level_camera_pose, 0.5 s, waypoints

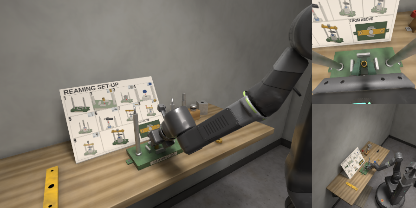R -14 389 596, -34 72 61, 87 0 49, 16. Base. Camera 435, -1 35 94, 100 4 0
R496597399466572561587500549016 B500500500

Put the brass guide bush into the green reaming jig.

R496600399466572560587500549000
